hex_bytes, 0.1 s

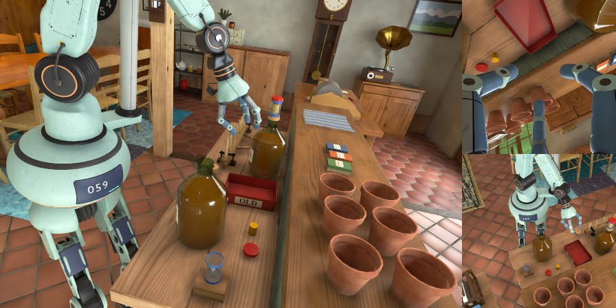R 73 280 746, 46 89 2, 84 -44 31, 63, tips 0 -39 146, 34 20 147, -34 20 147. Base. Camera 1318, 5 46 89, 99 -11 0

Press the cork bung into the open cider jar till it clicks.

90E7D48AA89286A6E38D8800800800800800800800800800800800800
